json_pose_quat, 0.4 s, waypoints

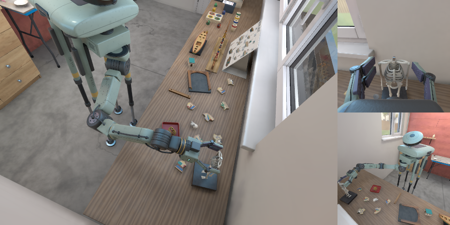R 963 -79 995, 83 50 -23, 51 -86 -2, 90. Base. Camera 955 -462 1682, -34 48 -81, 73 68 10
{"arm": {"position": [0.963, -0.079, 0.995], "rotation": [0.170, -0.758, -0.204, -0.595], "gripper": 0.090}, "base": [0.000, 0.000, 0.000]}

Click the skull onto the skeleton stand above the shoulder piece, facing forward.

{"arm": {"position": [0.953, -0.084, 0.996], "rotation": [0.170, -0.761, -0.203, -0.593], "gripper": 0.098}}
